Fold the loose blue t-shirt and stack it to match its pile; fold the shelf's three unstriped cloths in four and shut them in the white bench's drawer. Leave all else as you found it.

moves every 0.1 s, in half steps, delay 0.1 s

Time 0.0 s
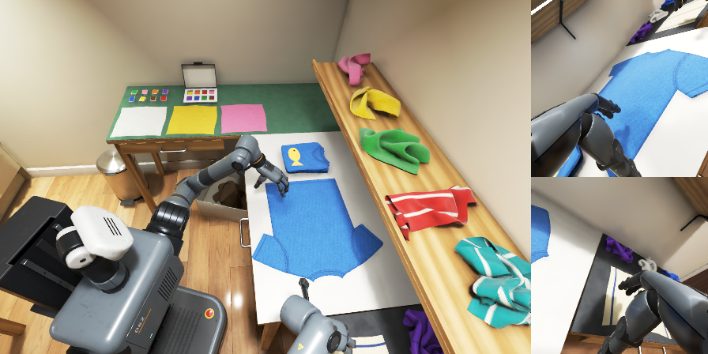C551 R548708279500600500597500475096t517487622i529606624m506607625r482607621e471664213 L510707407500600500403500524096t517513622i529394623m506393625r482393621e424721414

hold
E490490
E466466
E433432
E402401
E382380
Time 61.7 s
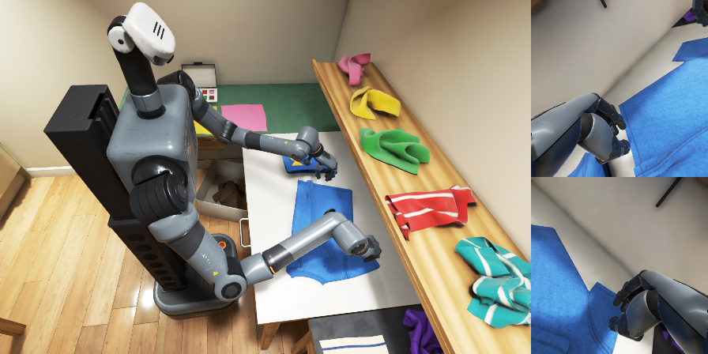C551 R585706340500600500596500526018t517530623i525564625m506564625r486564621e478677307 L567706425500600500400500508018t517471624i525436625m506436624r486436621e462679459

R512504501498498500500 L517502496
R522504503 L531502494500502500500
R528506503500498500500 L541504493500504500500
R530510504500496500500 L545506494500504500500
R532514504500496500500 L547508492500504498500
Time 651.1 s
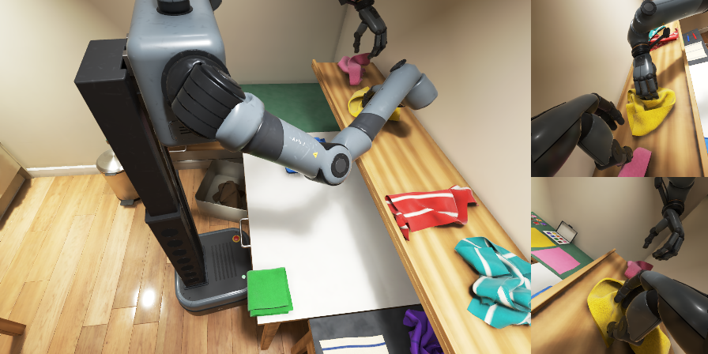C551 R593629438497597524488476596034t517522624i526573625m506573625r485573621e534604347 L590599485500600500426500567040t517481623i526425624m506425624r485425621e487536506

R502502482500504500500t499497500
R501502480500504500500
R501504480500504500500t500496500
R503504480500504500500t500496500
R502502482
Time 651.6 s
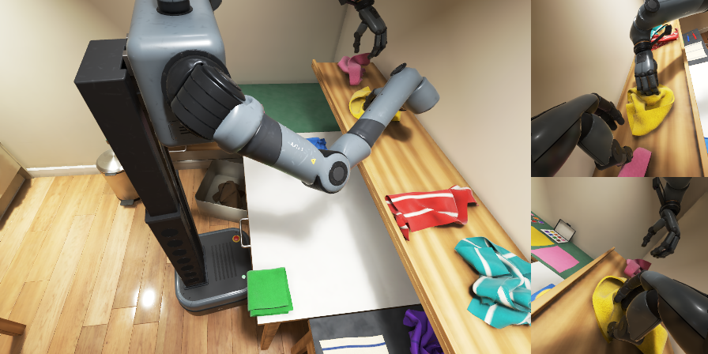C551 R594630433498597524491476597034t516522623i526573625m506573625r485573621e533606343 L590599485500600500426500567040t517481623i526425624m506425624r485425621e487536506

R502502484500502500500t500495501
R501502486500504500500
R503502488
R502504492
Rt500496500
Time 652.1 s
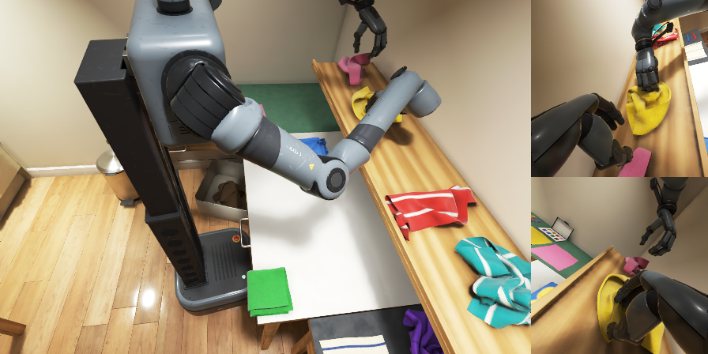C551 R594629430499597524493476597035t517521624i526573625m506573625r485573621e532607341 L590599484500600500426500567040t517481623i526425624m506425624r485425621e487536506

hold
hold
R500504500498500500500
R500506500492500500500t501495500
R500508502484500500500
R501508504480502499500
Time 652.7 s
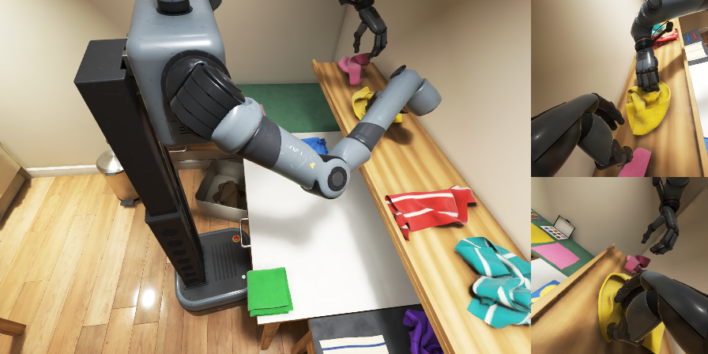C551 R594630430499598518493482598036t517520623i526573625m506573625r485573621e533605342 L590599484500600500426500567040t517481623i526425624m506425624r485425621e487536506

R501508506478502499500
R501506504480500499500t500497501
R500506502484500500500
hold
Rr500501500
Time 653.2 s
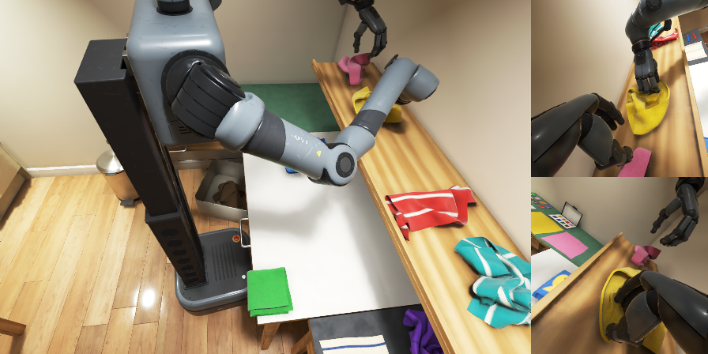C551 R594631430500600503494497600037t517518624i526573625m506572624r485573621e536601345 L590599485500600500426500567040t517481623i526425624m506425624r485425621e487536506

R500506498t500499500
hold
Rt499500500m500501501
hold
Rm500501501
hold
Rt500501500i500501500m500502500r500501501
R500508500
Rt500504500i500496500m500496500r500497500
R500506498t500506500r500495500
R501506496i500495500r500494500
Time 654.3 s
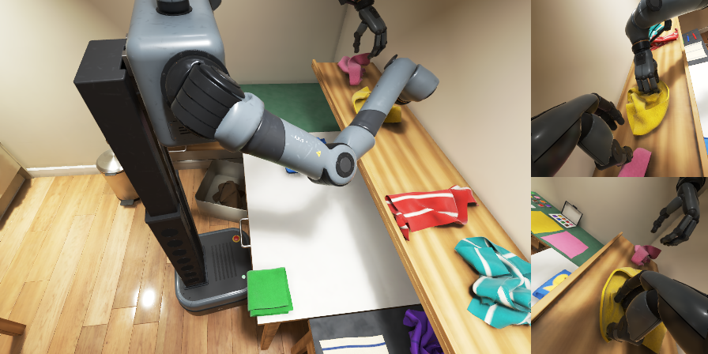C551 R594631430500600503494497600032t517522624i526571625m506571624r485571621e536601345 L590599484500600500426500567040t517481623i526425624m506425624r485425621e487536506

R501508494t500506500i500495500m500495500r500495500
Rt500505500i500495500m500495500r500495500
R501506494t500505500i500495500m500495500r500495500
R502508492t500505500i500495500m500495500r500495500
Rt500505500i500495500m500496500r500495500
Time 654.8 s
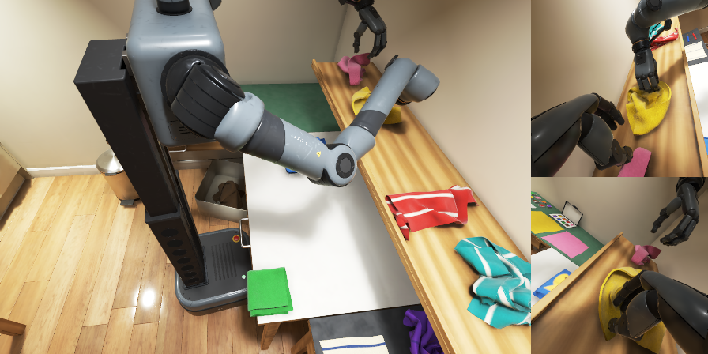C551 R594631429500600503493497600018t517529624i525564625m506564624r486564621e536601345 L590599484500600500426500567040t517481623i526425624m506425624r485425621e487536506

R499508494t500506500i499495500m500496501r500495500
R499508494t500506500i499494500m500496501r500495500
R502508492t500506500i499494500m500496501r500495500
R502508492t500506500i499494500m500495500r500495500
R502508492t500507500i499493500m500494500r500495500
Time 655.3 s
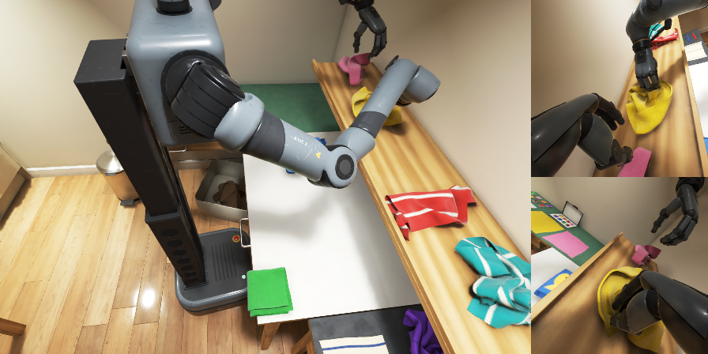C551 R594631428500600503493497600004t517536624i524556625m506559625r487557621e536601344 L590599485500600500426500567040t517481623i526425624m506425624r485425621e487536506

R502508492t500507499i499493499m500494499r500495500
Rt500509499i499492498m500494499r500494500
Rt501513496i499491497m500496498r501493500
Rt503528488i499483493m500493496
Rt506539479i498478489m500488494
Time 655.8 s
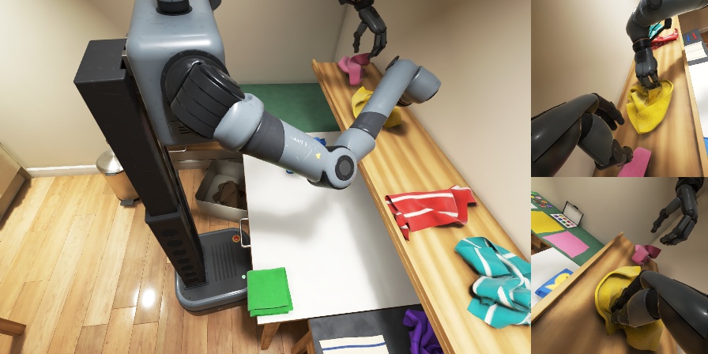C551 R594631428500600503493497600000t516541624i524549624m506556625r487549622e536601343 L590599485500600500426500567040t517481623i526425624m506425624r485425621e487536506

Rt507540478i498478489
hold
hold
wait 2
R501500496500502500500t508539478
R501496494500506500500
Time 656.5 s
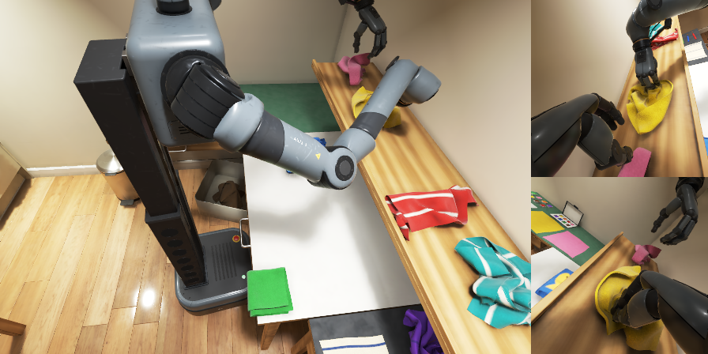C551 R594630427500600503494497600000t515542624i523547624m506556625r487549622e535602343 L590599484500600500426500567040t517481623i526425624m506425624r485425621e487536506

R502494492500508502500
R500488492500508502500
R500484492500508500500m500486493
R499482494500508500500
R497482493500508500500
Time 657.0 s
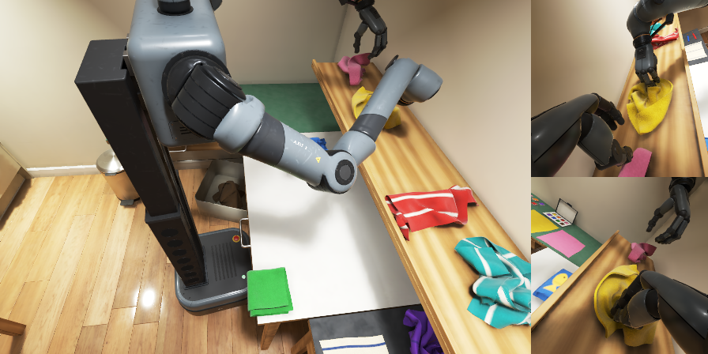C551 R594628425500600503501497600000t513543623i523546623m506557625r487548621e535602341 L591599484500600500426500567040t517481623i526425624m506425624r485425621e487536506

R497484493500508500500
R499486494500508500500
R499488496500506500500
hold
hold
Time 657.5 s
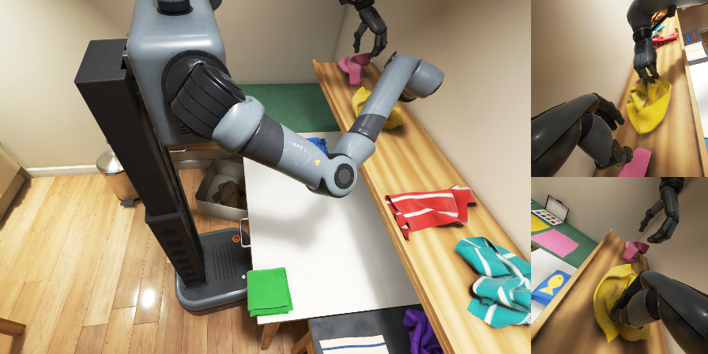C551 R594624424500600503507497600000t513543623i523546623m506557625r487547621e535603339 L591599484500600500426500567040t517481623i526425624m506425624r485425621e487536506

hold
R500500500502502500500 L500502492t500503500i500497500m500498500r500497500
R500500498504502499500 L500506484
R500500498506500499500 L499508477502502500500r500498500
R500500498506500499500 L498508473501502502500
R499500498506502499500 L499508471
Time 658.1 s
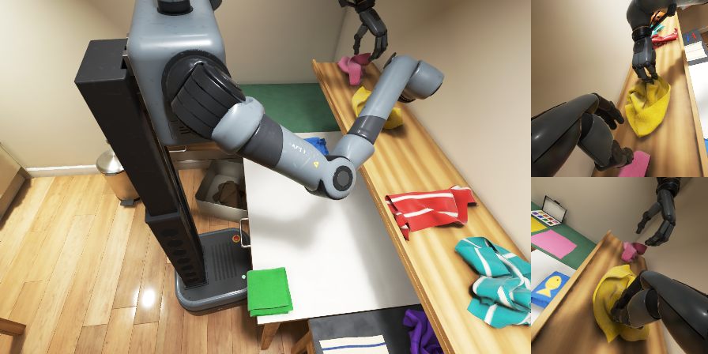C551 R594624424500600506508494599000t513543623i523546623m506557625r487547621e534604338 L590601481500600500427499568044t517484623i526423624m506423624r485422621e488536506

R499500498506502499500 L499510471502500500500
R500500500508502500500 L497512469502502500500
R500500498509502498500 L497512469501502502500
R499500498509502498500 L498514467
R500500498508502500500 L496514466502502500500e511492490
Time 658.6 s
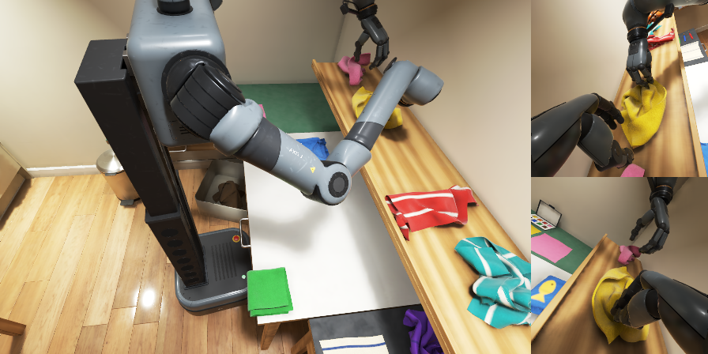C551 R594624424502599513510487599000t513543623i523546623m506557625r487547621e531607336 L590604473498600502427497568045t517484623i526423624m506423624r485422621e490536504

R500500498508502500500 L494516464502502500500e509490490
R499500498509502498500 L496516464501502502500e511494488
R499500498511502498500 L496516466
R500500498511502498500 L494518466501500502500
R500500500509502498500 L492520463
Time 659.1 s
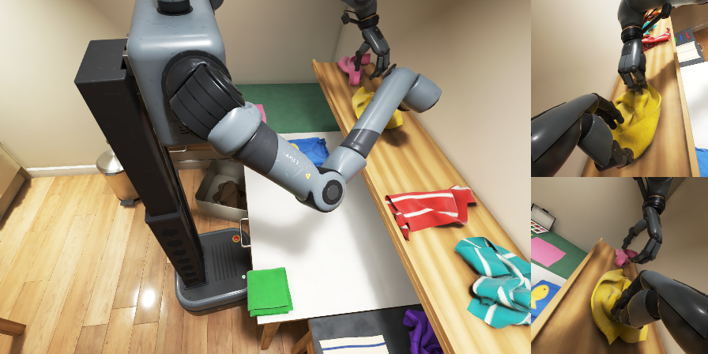C551 R594624424502598522512478597000t513543623i523546623m506557625r487547621e529610334 L589608463496600503428495569045t517484623i526423624m506423624r485422621e493534501

R499502498508502500500 L490520463502500500500
R499500498508502500500 L488520462503500503500
R498498500511502498500 L489520460
R499500498511504498500 L488520462501502502500
R500502498509504498500 L489522469501502502500
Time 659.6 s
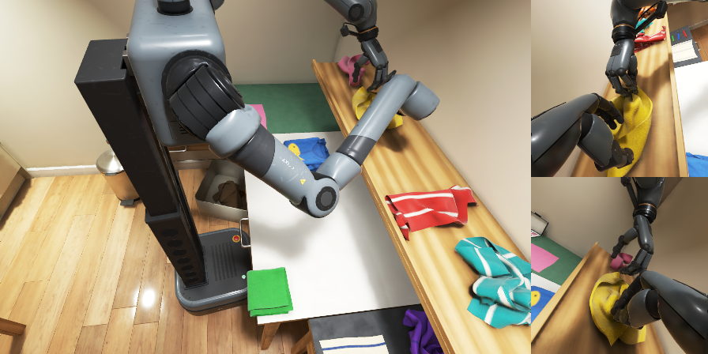C551 R594624424504595531513469594000t513543623i523546623m506557625r487547621e526613332 L586614452494600505428492569045t517484623i526423624m506423624r485422621e496533498

R500502500507502497500 L491522477504500501500e510492486
R498500500507502497500 L491524486e510492486
R498498500508502500500 L492524492
R498500500508502500500 L493524496500500502500
R500502500506502499500 L494526499
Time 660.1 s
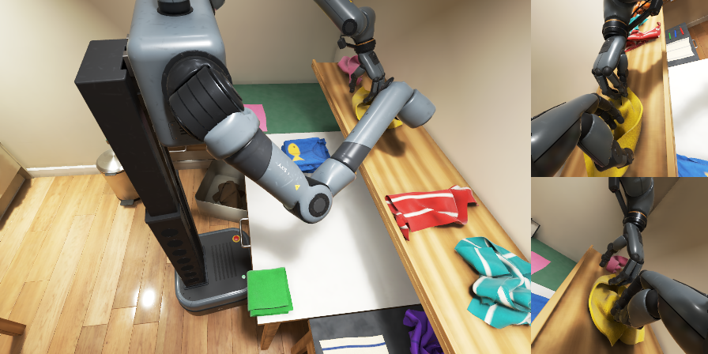C551 R594624424506593537515462591000t513543623i523546623m506557625r487547621e523616331 L584621448493599507429490569045t517484623i526423624m506423624r485422621e498533496

R500500500506502499500 L496526501
R500500498504502499500 L498524501
R500500498504502499500 L498520500
L498512500
hold
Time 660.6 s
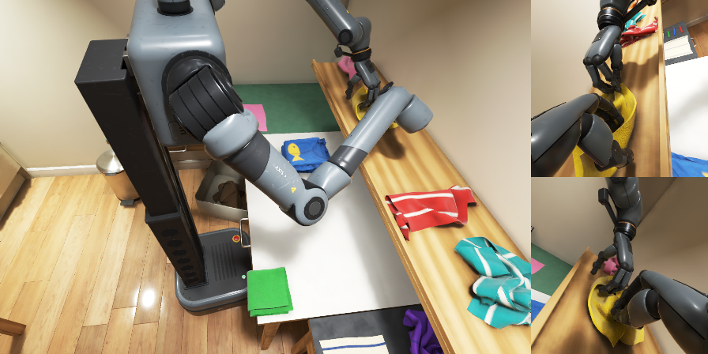C551 R594624424507591542517457589000t513543623i523546623m506557625r487547621e521617331 L583627448492599507429490569045t517484623i526423624m506423624r485422621e499535496

hold
L500498500
L500498502
L497498503
L492500506
L491500510
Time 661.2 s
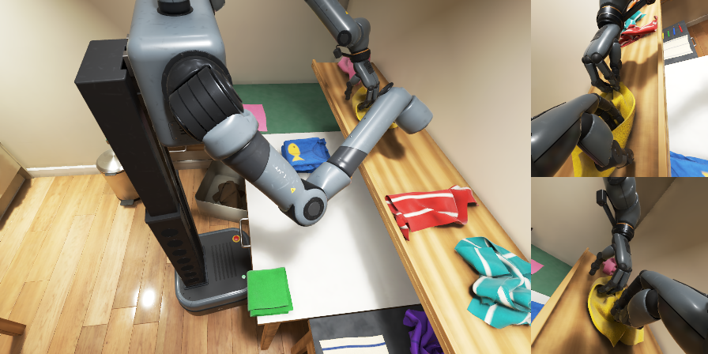C551 R594624424507590542517457589000t513543623i523546623m506557625r487547621e521617331 L582627448492599507429490569045t517484623i526423624m506423624r485422621e498535496

L491500510
L491500512
L492498515e493492504
L494498515e493492504
L495498513e492498506
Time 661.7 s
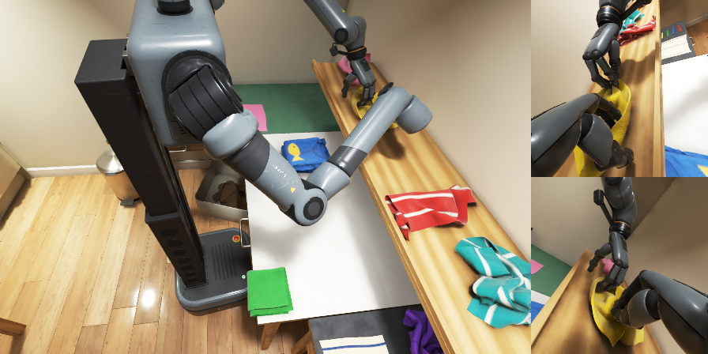C551 R594624424507590542517457589000t513543623i523546623m506557625r487547621e521617331 L580627452493599507429490569045t517484623i526423624m506423624r485422621e496534498

L495498513e492502508
L498496516
L500496518
L502496519
L504494517
